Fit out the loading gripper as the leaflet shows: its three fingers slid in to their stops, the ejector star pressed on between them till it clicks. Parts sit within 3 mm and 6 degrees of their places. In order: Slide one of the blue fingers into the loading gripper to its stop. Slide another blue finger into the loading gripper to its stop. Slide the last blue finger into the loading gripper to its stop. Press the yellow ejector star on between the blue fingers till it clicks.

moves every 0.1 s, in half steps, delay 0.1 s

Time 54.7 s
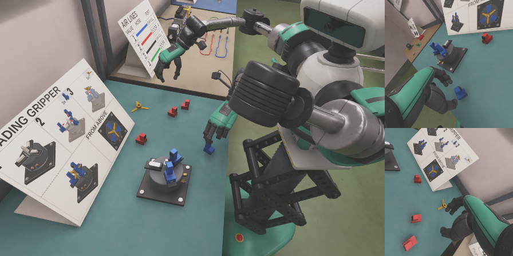C544 R485621445500600500408500460041t515519625i524575625m506575625r490540566l478539560e571579510 L530637381500600500560500580041t515481624i524425625m507425626r490460566l479461560e534552329

hold
hold
L496526495500496500500
L492554490500494500500
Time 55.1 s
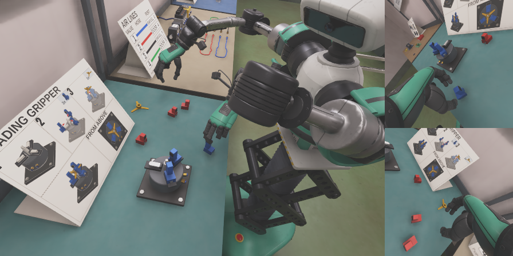C544 R485622445500600500408500460041t515519625i524575625m506575625r490540566l478539560e571579510 L530637381500600500560500580041t515481624i524425625m507425626r490460566l479461560e534552329

L495566493
L497562497
L500548500
L500532500
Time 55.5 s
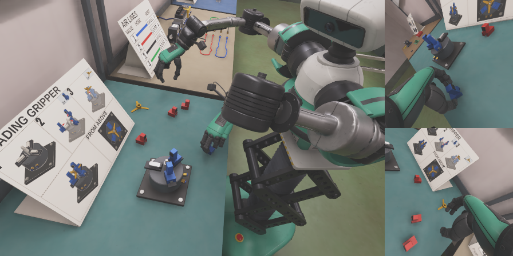C544 R485622445500600500408500460041t515519625i524575625m506575625r490540566l478539560e571579510 L529650380500600499557500582041t515481624i524425625m507425626r490460566l479461560e531560331

L502516499
hold
hold
L500498500
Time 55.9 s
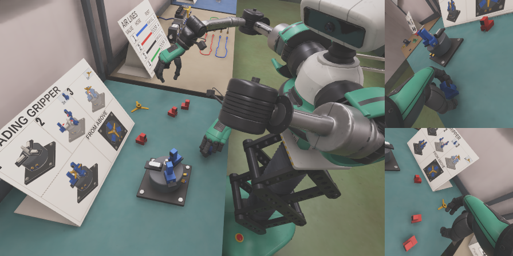C544 R485622445500600500408500460041t515519625i524575625m506575625r490540566l478539560e571579510 L529654380500600500557500582041t515481624i524425625m507425626r490460566l479461560e531563333

hold
Rt500496500i499505501m500496498
Rt500487501i497515502m499483487
Rt500477500i495521501m499470468
Rt500475499i494523498m500476459
Rt500482498i494516497m501488466
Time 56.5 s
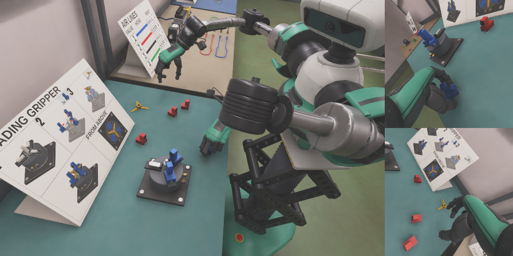C544 R485622445500600500408500460051t515506626i521590627m505555610r490540566l478539560e571579510 L529654380500600500557500582041t515481624i524425625m507425626r490460566l479461560e531562332

Rt500490498m501498486
Rm501499494
Rm500500496
R497502499t501504501i500497501 Lt500497500i500503500m500504499
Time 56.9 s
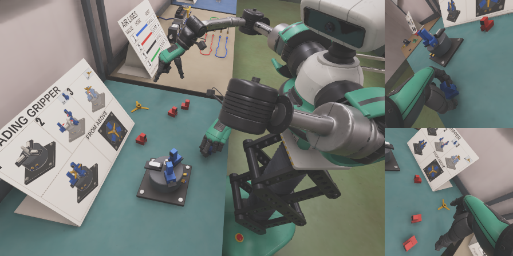C544 R485622445500600500408500460071t515488623i515604624m506543578r490540566l478539560e571579510 L529654380500600500557500582041t515481624i524425625m507425626r490460566l479461560e531562332

R481512495t501509501i500492501 Lt500495500i500505500m500506499
R461526489t500512501i500488501 L500498500i500505500
R441540487t500513501i500491500 Lt500496500i500505500m500505500
R427548484t500512500i500495498 L500500500t500496500i500505500m500504500
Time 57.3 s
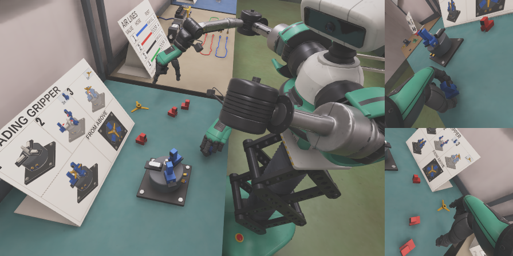C544 R481624444500600500408500460057t516497624i515595627m506543574r490540566l478539560e567580508 L529654380500600500557500582033t515477624i524430625m507430625r490460566l479461560e531562332

R422554481t500512500i500493499 Li500505500m500504500
R424552481t500511500i500489500 Lt499496500i500505500m500504500
R431548484t500511500i500487500 L500500500t499496500i500506500m500504500
R441538487t500510500i500488500 Lt500499500i500501500m499500500
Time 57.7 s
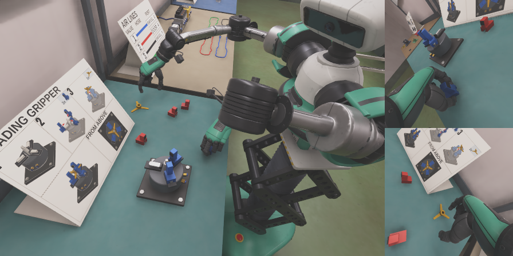C544 R465636440501600500408501460037t515511625i515584625m506543574r490540566l478539560e555585500 L529654380500600499557500582024t515474624i524435626m507434625r490460566l479461560e531562333

R455530490t500509500i500488500 Lt501490497i499505498m499504498r500500499l500500499
R467520493t500508500i500495500 L500498500t502480494i498509497m499508497r500500497l500500497
R483510496t500503500i500495500 L500490500500508500500t503475491i498513495m500511495l501500497
R496502500t500499500i500498500 L500478500500518500500r500500497
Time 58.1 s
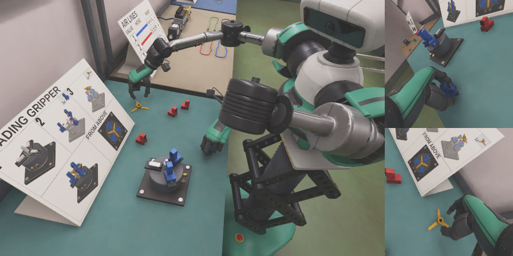C544 R455643438501600500408501460019t515523625i515570626m506543574r490540566l478539560e548588492 L529654380500600500557500582021t515472624i524436626m506435625r490460565l479461558e531562332

Rt500504499i500493499r500500499l500501499 L493470498501528502500t502476492i498514496m500512496r500500497l501499497e504486473
Rt500502500i500499500r500500501l501500500e498494501 L483466494501534502500i498514496e505488457
Rr500500501 L473468491500536500500r500500497l500500498
Rl500500501 L467468492500538500500t503475491m499511495r500500497l500500498
